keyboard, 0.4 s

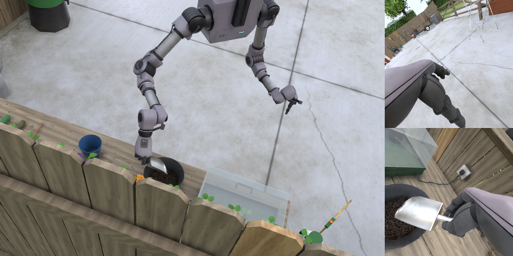R -65 1369 917, -11 99 2, 9 4 -99, 9, tips 15 33 124, 21 58 126, 5 56 125, -12 42 56, -28 40 51. L 806 1492 1470, 9 99 -6, -56 0 -83, 96, tips 15 12 123, 26 -105 124, 5 -106 125, -16 -106 122, -40 -102 103. Base. Camera 1596, 9 77 64, 99 -12 0

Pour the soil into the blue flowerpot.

R> d21 r3 s12 k2 q7 j14 x9
